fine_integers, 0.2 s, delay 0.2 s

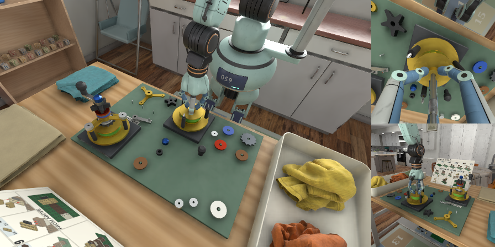R 372 -50 97, 0 1 -100, 14 99 1, 21, tips 0 -18 146, 16 9 146, -16 9 146. Base. Camera 821 136 553, -60 -27 -75, -49 87 8
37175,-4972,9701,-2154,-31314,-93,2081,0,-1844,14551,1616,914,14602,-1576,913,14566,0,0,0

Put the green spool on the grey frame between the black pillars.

37153,-4968,9705,-2157,-31315,-91,2802,0,-2329,14593,2034,1140,14636,-1984,1140,14606,-21,-26,0
